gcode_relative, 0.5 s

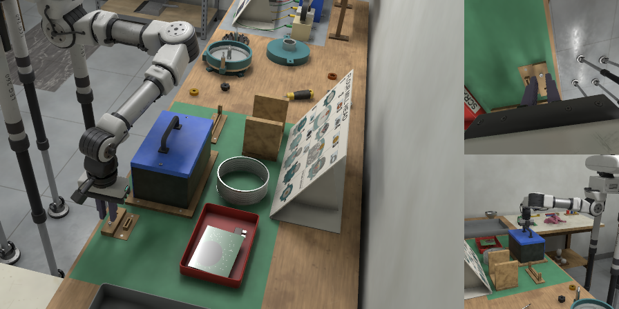R 600 -329 57, 0 -1 -100, -97 -23 0, 17. Base. Camera 1191 -964 967, -30 71 -64, 90 44 7

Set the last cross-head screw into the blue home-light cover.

G91 G1 X1.1 Y0.1 Z-9.9
